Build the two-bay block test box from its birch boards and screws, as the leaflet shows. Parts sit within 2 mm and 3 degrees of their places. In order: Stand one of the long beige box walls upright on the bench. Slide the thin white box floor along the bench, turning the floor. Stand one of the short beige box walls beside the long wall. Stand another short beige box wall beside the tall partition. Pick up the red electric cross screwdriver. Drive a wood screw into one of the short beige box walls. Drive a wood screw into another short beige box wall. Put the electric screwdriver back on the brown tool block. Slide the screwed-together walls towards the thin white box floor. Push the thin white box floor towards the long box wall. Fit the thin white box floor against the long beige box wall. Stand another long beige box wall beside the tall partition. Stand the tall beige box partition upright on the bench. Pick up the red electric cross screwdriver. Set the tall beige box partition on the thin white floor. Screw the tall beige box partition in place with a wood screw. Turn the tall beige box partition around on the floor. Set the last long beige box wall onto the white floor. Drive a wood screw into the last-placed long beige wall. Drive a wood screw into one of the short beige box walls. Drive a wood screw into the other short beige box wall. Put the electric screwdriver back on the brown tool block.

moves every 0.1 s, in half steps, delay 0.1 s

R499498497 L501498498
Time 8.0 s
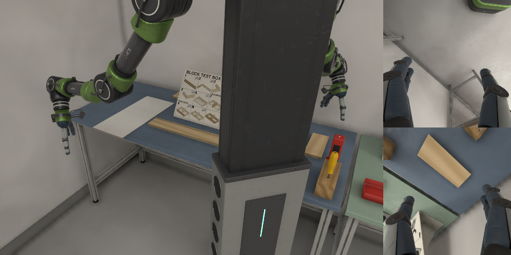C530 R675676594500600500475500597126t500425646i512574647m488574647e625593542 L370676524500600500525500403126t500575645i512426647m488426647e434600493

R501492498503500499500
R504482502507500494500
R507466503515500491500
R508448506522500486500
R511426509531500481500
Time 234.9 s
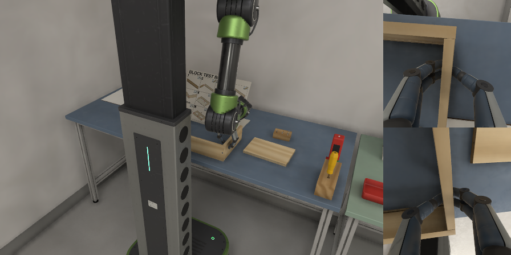C530 R544712573506600496587493451008t500488644i512513646m488513646e526630489 L431712637493596474413507549008t500513644i512488646m488489646e440635560

R500496500
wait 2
R499494497 L501494498
R499490497 L499490497
R497484492 L499484493
R494482489 L496482489
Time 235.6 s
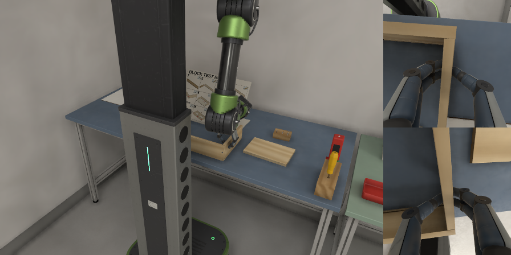C530 R544711572506600497587493451008t500488644i512513646m488513646e526630488 L430711637493596474413507549008t500513644i512488646m488489646e440635559

R491482481 L494482484
R488480477 L491484481
R488484477 L492484479
R490488478 L493486481
hold
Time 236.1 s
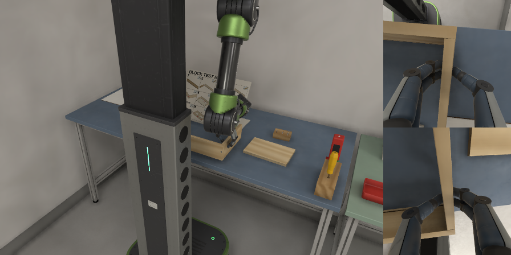C530 R542708568507600497587493451008t500488644i512513646m488513646e524628484 L429708633493596474413507549008t500513644i512488646m488489646e440635555

hold
R499498497499500502500
hold
Rt500536476i500466480
R500496500
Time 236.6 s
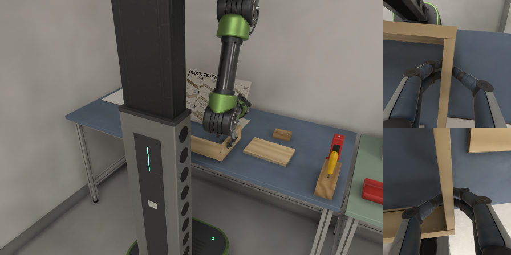C530 R541708567506600496587493451008t500488644i512513646m488513646e524628483 L429708633493596474413507549008t500513644i512488646m488489646e440634555

hold
hold
L499500497
Lt500465477i500532481m500531481
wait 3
B500504500
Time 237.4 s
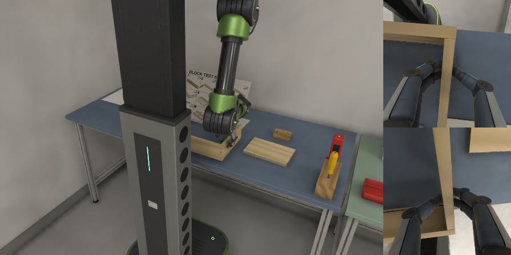C530 R542708568506600496587493451008t500488644i512513646m488513646e524628483 L429708633493596474413507549008t500513644i512488646m488489646e440634555

B500511500
B500519500
L495500502500502500500 B500526500
B499533500
B499540500
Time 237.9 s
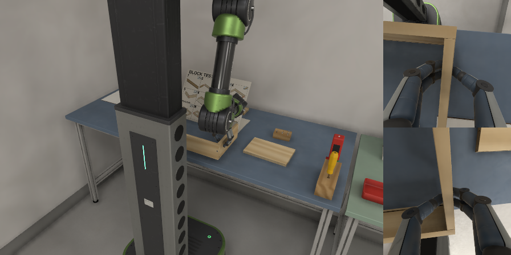C530 R534708572506600496587493451008t500488644i512513646m488513646e514628489 L421708637493596474414507550008t500513644i512488646m488489646e430634560

B500547500
B500552500
B499556500
B499560500
B500564500
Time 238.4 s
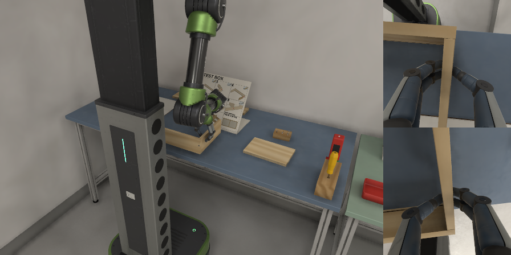C530 R510708585506600496587493451008t500488644i512513646m488513646e489628502 L397708650493596474414507550008t500513644i512488646m488489646e405634574

B499566500
B499568500
B499568500
B500568500
B499566500
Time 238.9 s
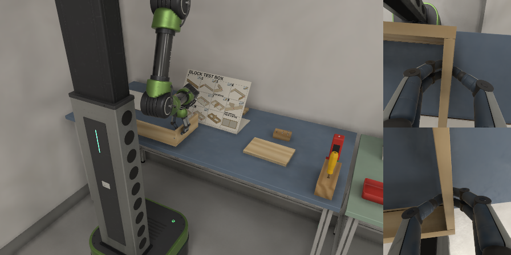C530 R478708602506600496587493451008t500488644i512513646m488513646e457628520 L365708668493596474414507550008t500513644i512488646m488489646e373634591

B499564500
B499561500
B500557500
B499553500
B499548500
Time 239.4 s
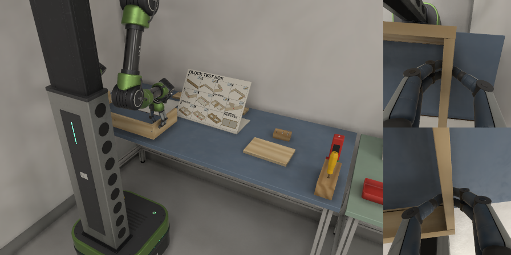C530 R448708619506600496587493451008t500488644i512513646m488513646e429628535 L335708684493596474414507550008t500513644i512488646m488489646e344634607

B500541500
B500534500
B500528500
B500521500
B500512500
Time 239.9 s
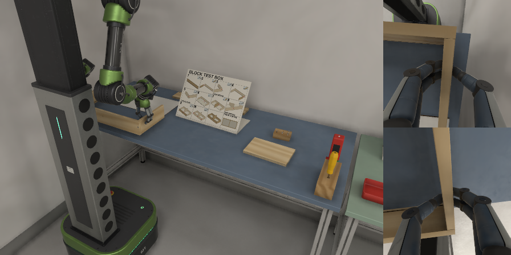C530 R431708628506600496587493451008t500488644i512513646m488513646e413628544 L318708693493596474414507550008t500513644i512488646m488489646e329634615

B500505500
hold
hold
Lt500465478i500533480
hold
